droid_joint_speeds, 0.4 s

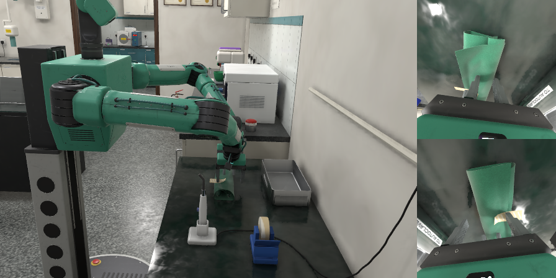R joints 88 7 -116 86 94 -48 -13, 552 104 803, -1 28 -96, -100 -1 0, 88. L joints 88 43 -116 103 93 -50 -34, 549 169 807, -1 -29 -96, 100 0 -1, 30. Torso joints 628. Base. Camera 495 -1203 1421, -3 95 -32, 100 4 3

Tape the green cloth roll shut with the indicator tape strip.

[-0.05, -0.01, -0.05, 0.06, -0.11, 0.06, 0.11, 0.20, 0.00, 0.00, 0.00, 0.00, 0.00, 0.00, 0.00, 0.73, -0.001, 0.000, 0.000, 0.000]
